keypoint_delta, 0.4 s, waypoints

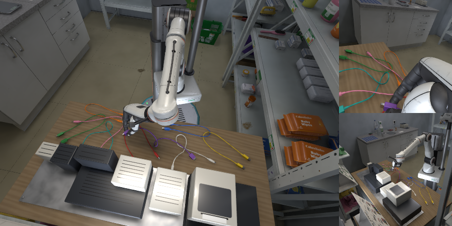R -157 706 378, -31 92 -23, -55 2 84, 0, tips 21 53 176, 23 80 177, 9 64 89, -15 61 79, -31 59 72. Base. Camera 810, 5 82 57, 100 -5 0

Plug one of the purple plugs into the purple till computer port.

R454487513559497468557506465t502517494i503482493m500500500r500500500l501500500 B500500500
